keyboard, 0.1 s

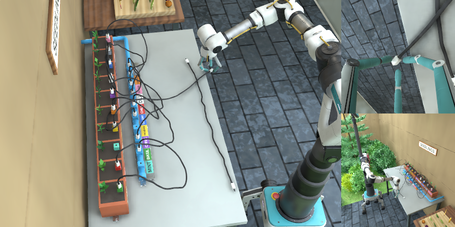R 213 1491 1490, 14 97 20, -79 -1 61, 29, tips 0 -22 199, 15 10 199, -19 11 200. Base. Camera 2294, 0 78 62, 100 0 0

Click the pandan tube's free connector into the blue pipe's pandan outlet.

> z4 thumb 0 5 0 index -25 -13 -2 middle 4 -2 0
